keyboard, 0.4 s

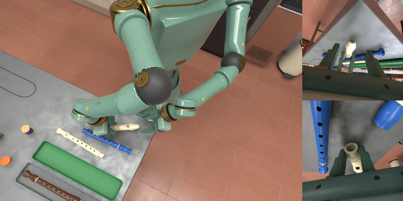R -86 826 275, 37 93 3, -9 0 100, 29. L 41 793 285, -64 77 -5, 8 0 -100, 56. Camera 852, 8 89 44, 100 -9 0

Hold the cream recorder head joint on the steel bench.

R> d50 r31 w7 e1 x10 L> d2 f1 w4
